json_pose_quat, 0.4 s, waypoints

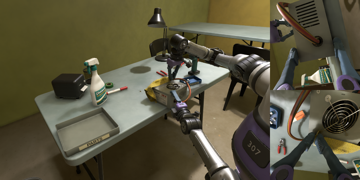R 314 -511 113, 9 -17 -98, 87 49 0, 2. L 346 -369 43, 9 -100 0, 0 0 -100, 87. Camera 582 389 548, -5 -88 -48, -99 9 -7
{"right": {"position": [0.314, -0.511, 0.113], "rotation": [0.083, 0.505, 0.858, -0.048], "gripper": 0.002}, "left": {"position": [0.346, -0.369, 0.043], "rotation": [0.031, -0.030, 0.706, -0.707], "gripper": 0.087}}

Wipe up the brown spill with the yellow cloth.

{"right": {"position": [0.372, -0.525, 0.131], "gripper": 0.000}, "left": {"gripper": 0.078}}
